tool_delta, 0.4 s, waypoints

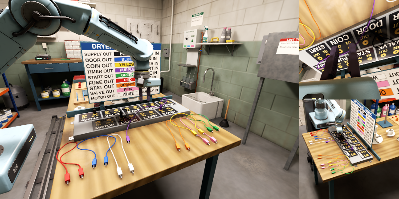R -30 213 581, 2 100 -8, -97 0 -22, 21. Base. Camera 358, 0 35 94, 100 -1 0

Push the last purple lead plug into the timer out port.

R542578567502555493500 B500500500
